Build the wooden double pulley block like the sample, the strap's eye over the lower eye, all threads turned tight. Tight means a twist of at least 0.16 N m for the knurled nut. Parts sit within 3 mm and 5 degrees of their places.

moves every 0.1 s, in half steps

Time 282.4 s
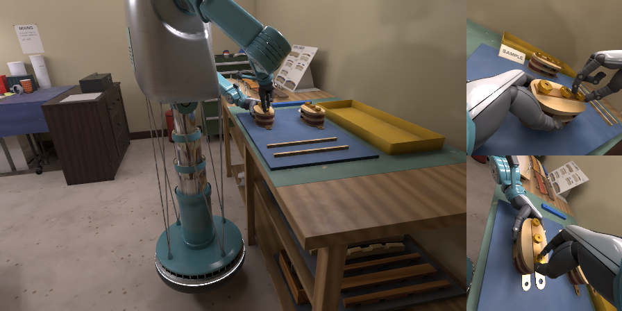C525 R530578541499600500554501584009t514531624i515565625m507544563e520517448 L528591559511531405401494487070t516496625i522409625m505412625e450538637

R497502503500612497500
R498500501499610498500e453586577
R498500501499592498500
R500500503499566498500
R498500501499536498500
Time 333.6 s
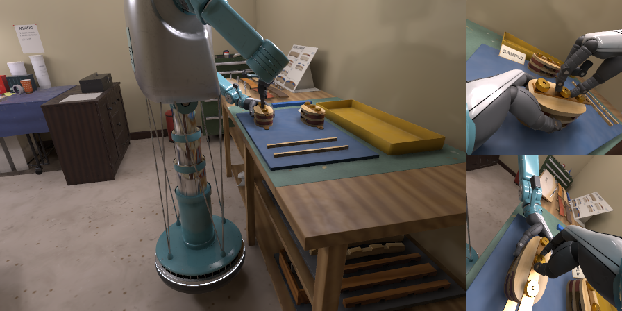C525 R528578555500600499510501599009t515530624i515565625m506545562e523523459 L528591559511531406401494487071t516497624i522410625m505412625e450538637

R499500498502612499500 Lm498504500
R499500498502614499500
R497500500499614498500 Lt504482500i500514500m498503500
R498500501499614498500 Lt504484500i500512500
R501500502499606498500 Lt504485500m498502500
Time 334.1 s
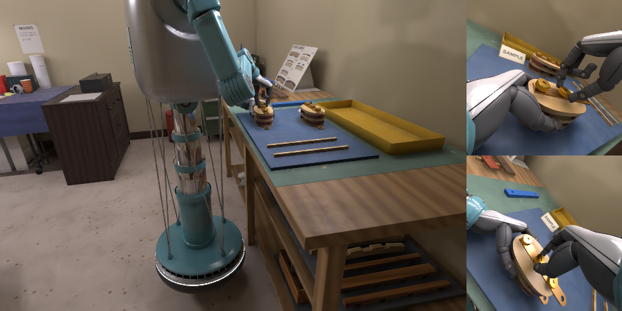C525 R528578555499600501594501534009t515530624i515565625m506545562e500543472 L528591559511531406401494487071t516497624i522410625m505412625e450538637

R501500502499586498500e448530584
R500500500499558498500
R500500500499528498500
hold
Lt504486500
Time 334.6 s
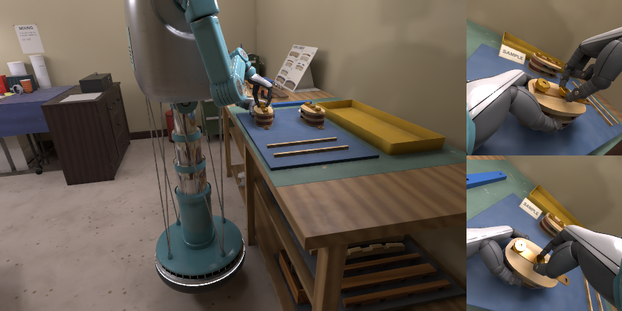C525 R528578555500600500600500498010t515529624i515564625m506545562e492547485 L528591559511531406401494487071t516497624i522410625m505412625e450537636

hold
Rt501505499i501494499
Rt500501500i500499500
Rt500499500i500501500
Rt500498500i500501500
Rt500498500i500502500
Rt500497500i500503500
hold
Rm500499504
Rm500498507
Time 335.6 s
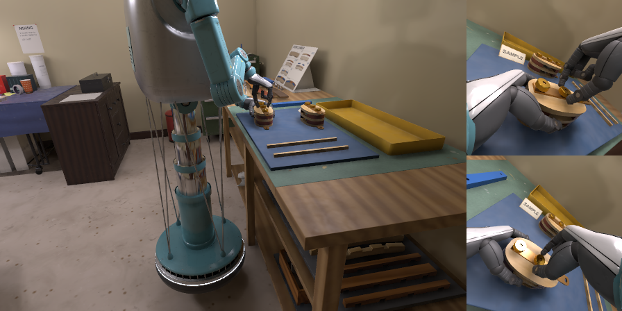C525 R528578555500600500600500499016t515525625i515569626m506545563e492547485 L528591559511531406401494487071t516497624i522410625m504412625e450537636

Rm500499509
R500498500500488500500m500498504
R499494498500464500500m500499503
R499492498500436500500m500500502
R499492498500410500500e560464417
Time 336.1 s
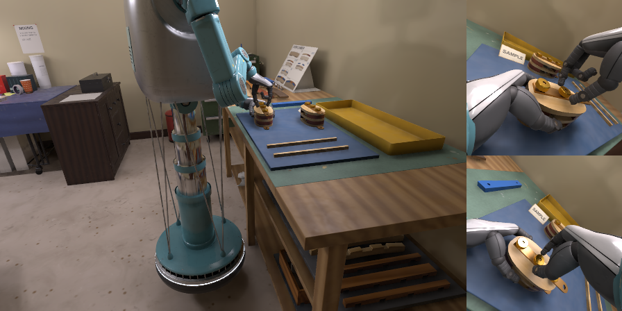C525 R528577555500600500597500524015t515525624i515569626m506542571e496545478 L528591559511531406401494487071t516497624i522410625m504412625e450537636

R499494498500394500500m500501502e577446408
R500496497501388502500
R502498499501388502500m500501502
R502500499501388502500
R504500499501388502500
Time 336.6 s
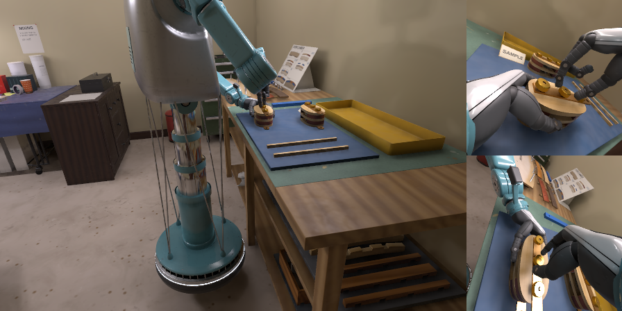C525 R527577554501600499532501595016t515525624i515569626m507543574e517528459 L528591559511531406401494487071t516497624i522410625m504412625e450538637

R504498499501392502500
R506498500501394502500e581424533
R504498502500396503500e575432554
R507498502500396503500
R503500503501394502500
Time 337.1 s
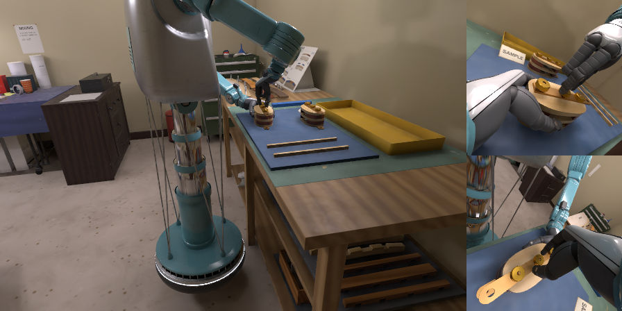C525 R528577554501600499440501580016t515525624i515569626m507544574e535512469 L528591559511531406401494487071t516497624i522410625m505412625e450537637

R501498504501390502500
R501498504500388500500
R501500504500386500500e516484610
R500500503499386498500
R501500502499388498500
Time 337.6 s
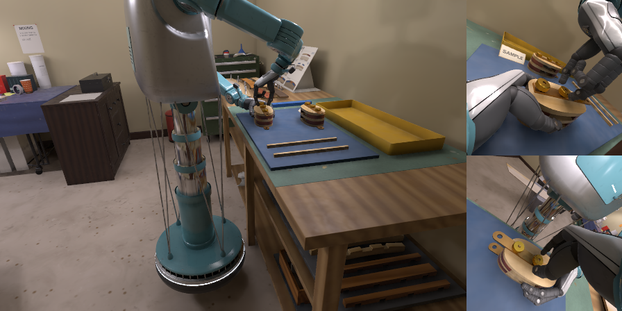C525 R528576555500600501401500490016t515525624i515569626m507544574e540509495 L528591559511531406401494487071t516497624i522410625m505412625e450537637

R500500503499388498500
R500500503499388498500e491480582
R498504501499388498500
R499508498499392498500
R499508498500410500500
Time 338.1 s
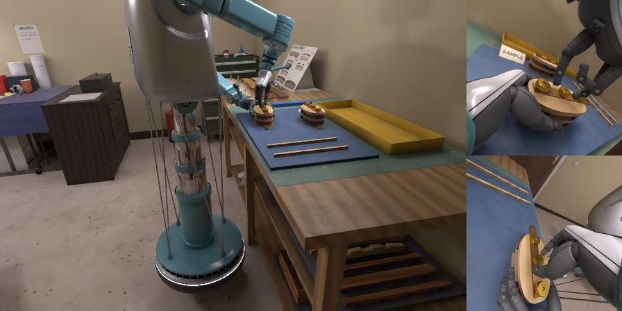C525 R528577555500600500457500410016t515525624i515569626m507544574e537506514 L528591559511531406401494487071t516497624i522410625m505412625e450538637

R499508498500434500500
R500504497500466500500
hold
hold
R500500500500500500500
Rt500504500i500496500
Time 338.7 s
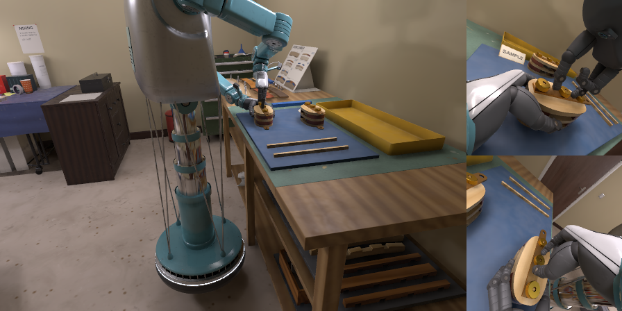C525 R528578555500600500486500401016t515525625i515569626m507544574e537505516 L528591559511531406401494487071t516497624i522410625m505412625e450537637

Rt500506500i500494500
Ri500494500
Rt500500499i500494500
Rt500503499i500496499
R500502500t501507498i501493498m500500498
Rt501512497i502490496m500500497
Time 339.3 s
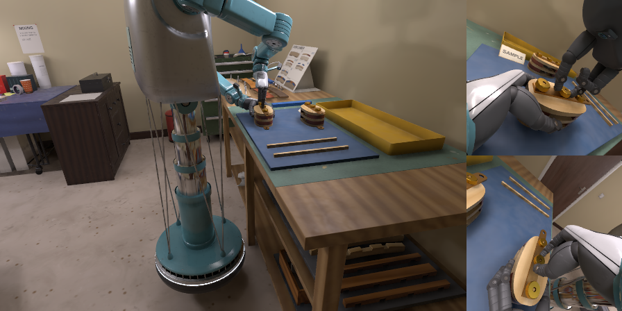C525 R528578555500600500486500401010t515528624i515563626m507544573e537505516 L528591559511531406401494487071t516497624i522410625m505412625e450537637

Rm500500497
R501500502502506499500i502490497m500500497
R501500502502528499500m500500497e502498496
R501500502500554500500m500500497
R501500502500582500500m500500497
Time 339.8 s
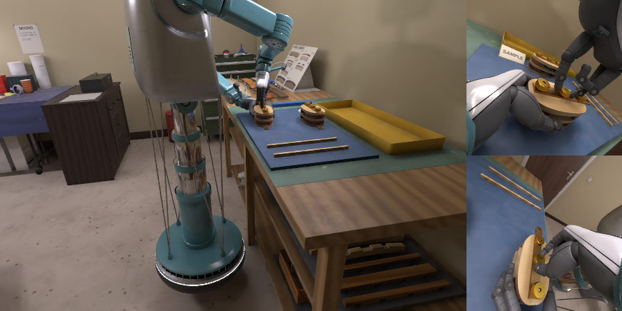C525 R528578555500600500459500409009t514530624i516564625m507544569e537505515 L528591559511531406401494487071t516497624i522410625m504412625e450537636

R501502502500602500500
R503500500501610502500t503510498i501489497m500500497
R503500500501612502500e513514429
R502502499500612500500m500500497
R502502499500612500500
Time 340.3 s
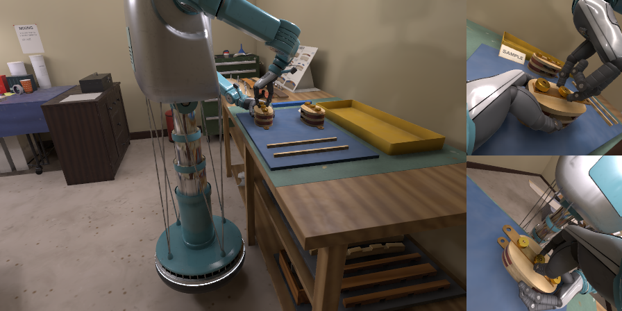C525 R528578555500600500401500487009t515530624i516564625m507544564e539510499 L528591559511531406401494487071t516497624i522410625m504412625e450537637

R502502496500612500500
R502502496500612500500m500501498e491510392
R502502496502612499500
R502502496502610499500
R499502496500608500500
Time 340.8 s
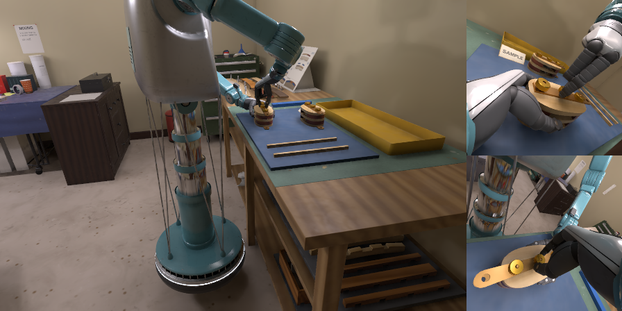C525 R528578555500600499430501571009t515530624i516564626m507545562e536513473 L528591559511531406401494487071t517497624i522410625m504412625e450537637

R496502495500608500500e449532422
R496502498503608500500e417570434
R496502498502610499500e397590457
R497502497500612497500
R499502498499614498500
